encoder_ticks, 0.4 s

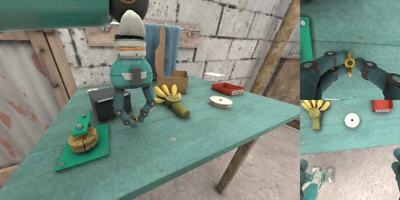R joints -52 76 118 138 118 -92 120, 262 -397 327, 42 1 -91, 5 -100 1, 126, tips 0 -75 146, 12 74 147, -12 74 147. L joints 98 28 -70 103 -104 95 11, 404 -43 45, 0 1 -100, 12 -99 -1, 6, tips 0 15 145, 12 -9 146, -12 -8 146. Torso joints 395. Base. Head -15 26. Camera 186 -24 202, 87 -24 -43, -26 -97 0
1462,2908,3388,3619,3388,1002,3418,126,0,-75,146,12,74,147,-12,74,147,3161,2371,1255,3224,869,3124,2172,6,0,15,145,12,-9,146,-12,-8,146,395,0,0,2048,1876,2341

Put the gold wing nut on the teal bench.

1462,2908,3388,3619,3388,1002,3418,126,0,-75,146,12,74,147,-12,74,147,3137,2356,1229,3203,832,3093,2153,0,0,8,142,12,-3,144,-12,-4,144,395,0,0,2048,1874,2340
